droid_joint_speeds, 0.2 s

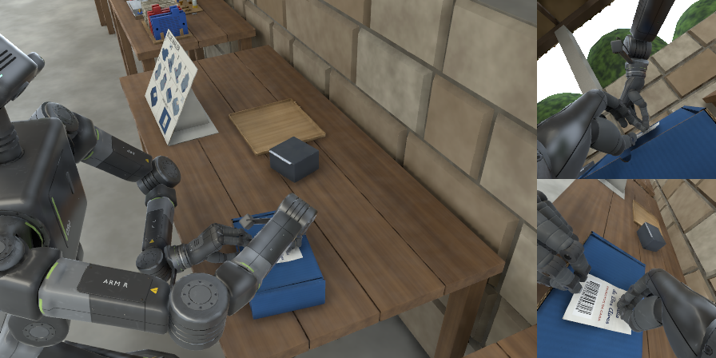R joints 78 18 -85 69 101 -55 -41, 532 25 99, 0 1 -100, 11 99 1, 0, tips 14 42 122, 22 50 125, 4 49 125, -12 51 122, -27 78 109. L joints 42 20 -97 109 -64 -99 93, 431 15 116, 90 6 -44, -44 -3 -90, 15, tips 15 -32 124, 24 -62 125, 7 -62 125, -10 -41 66, -21 -39 60. Torso joints 294. Base. Camera 406 -831 973, 8 79 -61, 99 -15 -6

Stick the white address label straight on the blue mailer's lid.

[0.00, 0.00, 0.00, 0.00, 0.00, 0.00, 0.00, 1.00, 0.000, 0.000, 0.000, 0.000, 0.000, 0.000, 0.000, 0.000, 0.000, 0.000, 0.000, 0.000, 0.000, 0.000, 0.000, -0.03, 0.00, 0.03, 0.01, -0.03, 0.02, -0.02, 0.85, 0.000, 0.000, 0.000, 0.000, 0.000, 0.000, 0.000, 0.000, 0.000, 0.000, 0.000, 0.000, 0.000, 0.000, 0.000, -0.001, 0.000, 0.000, 0.00]
